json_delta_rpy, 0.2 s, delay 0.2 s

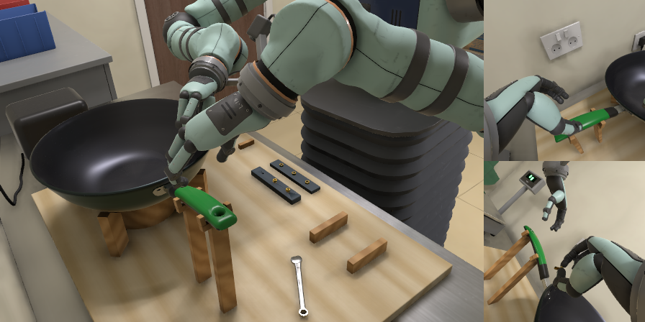R 540 4 1066, 54 32 -78, 68 37 62, 0, tips 15 30 90, 16 47 92, 5 38 55. L 603 122 1114, -5 -45 -89, -99 10 0, 46, tips 12 -10 105, 18 -69 105, 3 -69 105. Base. Camera 831 484 1397, -52 -65 -56, -75 66 -7

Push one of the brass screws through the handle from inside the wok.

{"right": {"position": {"x": 11.3, "y": -17.2, "z": -14.9}, "rotation": {"roll": 3.8, "pitch": 6.4, "yaw": -2.3}, "grip": 0.01, "thumb": {"thumb_x": -0.7, "thumb_y": -0.9, "thumb_z": 1.0}, "index": {"index_x": -0.6, "index_y": 0.9, "index_z": 1.2}, "middle": {"middle_x": 0.0, "middle_y": 0.0, "middle_z": 1.1}}, "left": {"position": {"x": 0.1, "y": -0.3, "z": 0.0}}}
